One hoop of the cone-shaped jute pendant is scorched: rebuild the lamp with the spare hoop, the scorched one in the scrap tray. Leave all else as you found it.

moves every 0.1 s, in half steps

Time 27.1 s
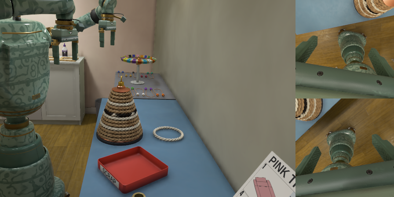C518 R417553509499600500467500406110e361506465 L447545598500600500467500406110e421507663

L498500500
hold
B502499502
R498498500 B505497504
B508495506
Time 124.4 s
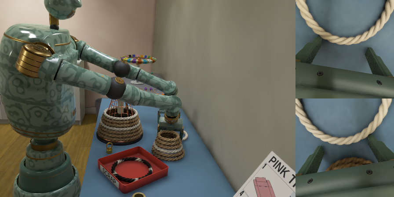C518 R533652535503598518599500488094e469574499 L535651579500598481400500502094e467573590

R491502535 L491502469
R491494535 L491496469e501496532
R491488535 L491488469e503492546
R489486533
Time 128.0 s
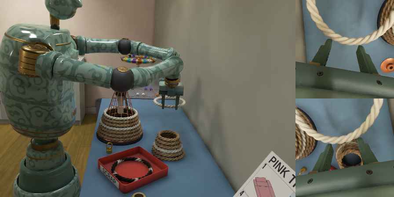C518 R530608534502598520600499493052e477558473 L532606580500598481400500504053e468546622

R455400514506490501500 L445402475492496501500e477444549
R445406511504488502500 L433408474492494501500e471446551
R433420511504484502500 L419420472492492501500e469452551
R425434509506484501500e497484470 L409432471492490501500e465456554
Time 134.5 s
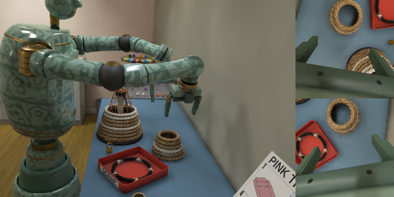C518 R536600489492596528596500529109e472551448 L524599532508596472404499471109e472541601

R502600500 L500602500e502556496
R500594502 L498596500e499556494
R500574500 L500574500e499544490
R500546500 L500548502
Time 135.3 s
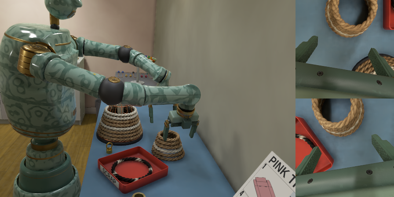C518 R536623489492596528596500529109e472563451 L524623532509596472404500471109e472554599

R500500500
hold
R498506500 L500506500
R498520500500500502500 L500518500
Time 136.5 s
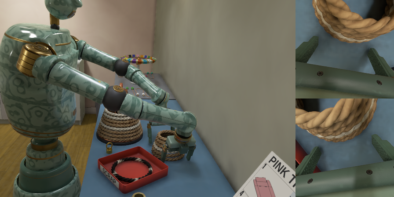C518 R535650489491596528596500529109e472574467 L523649531508596472404500471106e467572590

R492510519500500500500 L506508479
R492502521 L506502477
R494502521 L502500482
hold
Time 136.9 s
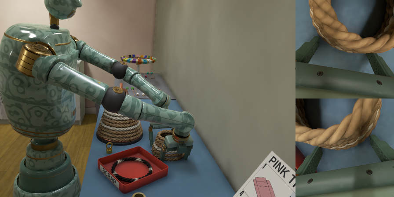C518 R534652492491596528596501529102e471576467 L525651527508596472404500471102e466573582

hold
hold
R499502506502500500486 L502500498498500498486
L502500496
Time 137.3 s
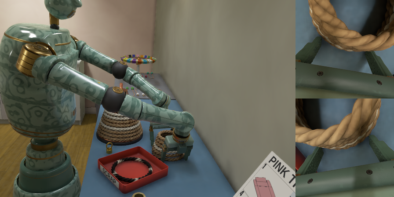C518 R534652492492596527596500528091e471575467 L525651528508596473404500471091e466573583

L501500492498500500500
hold
hold
R496502517
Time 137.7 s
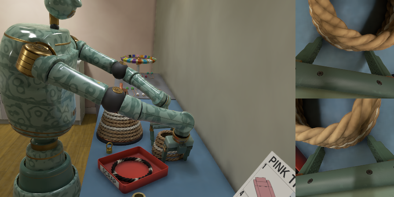C518 R534652492492596527596500528091e471576466 L525651528508596473404500472090e466573582

R496498517 L501496488
R496490517 L501488488
R496486517 L501484488
R494488517 L499486488
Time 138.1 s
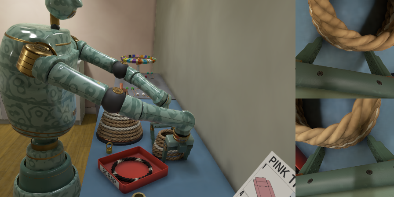C518 R534651492492596526596500528091e471575465 L525650528508596474404500472090e466572583

hold
hold
hold
R494486517 L499484486
R494472517 L500470484e509478507
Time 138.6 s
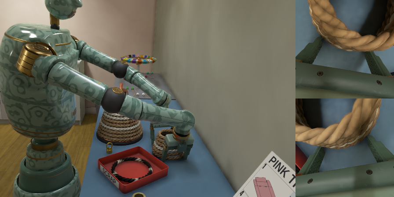C518 R534650492492596526596500528091e471575463 L525649528508596474404500472090e467572584

R494454517 L500452484e514466515
R492438517 L498436484
R492422519 L498420484
R490412519e501472470 L499408486
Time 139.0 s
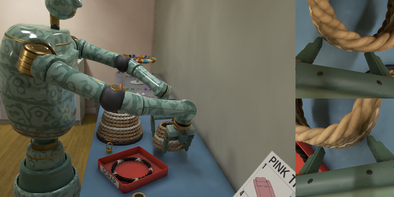C518 R535638492492596526596500528091e471570456 L525637528508596474404500472090e470563589

R490408519 L499404486
R490408519 L497406486
R486408521 L495406488
R480408524 L491406491
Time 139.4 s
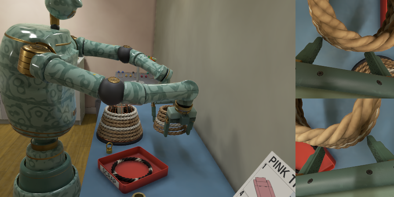C518 R534621492493596526596500528091e472562450 L525620528508596474404501472090e472552594

R474408527506498501500 L485406495e502442524
R469412531 L480408500494500501500
R461416536506498503500 L474412505494502501500
R456420541506500503500 L467416509
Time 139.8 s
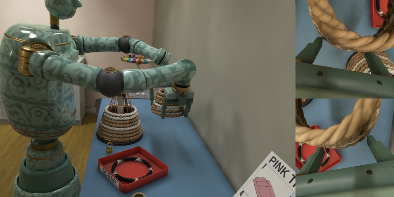C518 R530600495493596526596500526090e471553445 L521599531508596475404501473090e472540601

R446426548506500501500 L459424516494502499500
R439432550506500501500 L452430521492504499500
R431440555506500503500 L446440525492504501500
R427450557506500503500 L440450528494504501500
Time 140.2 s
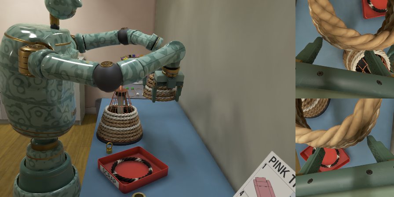C518 R521587501494596526597499524090e469548441 L512586537508596474403501476090e468530614

R424460560506502503500 L437458530494504501500e476468559
R420470562506502503500e503514506 L435466533494504501500e472472561
R418478562506502501500e505518510 L431476533494506501500
R418486564506502501500 L431484535494506501500
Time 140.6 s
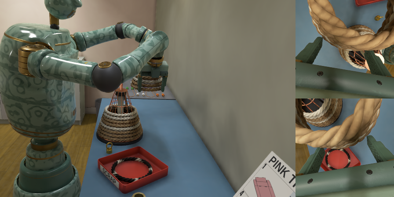C518 R504579513495596526598500519090e469549441 L497578549506596474402501480090e462524628

R420490564506502501500 L431488535494504501500
R418494564506502503500 L429494535494506501500
R418500562506502503500 L431498535492506501500
R422508562506502501500 L433506533494506501500
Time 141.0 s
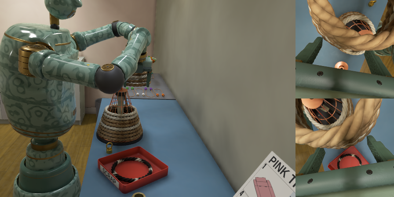C518 R488578523496596526599500515090e471551444 L482578559505596473401501484090e454523641

R431522557506502501500 L440520528494504501500
R443534550 L450532521494504501500
R456548541508500501500 L461548512
R467560533 L472562505494502501500
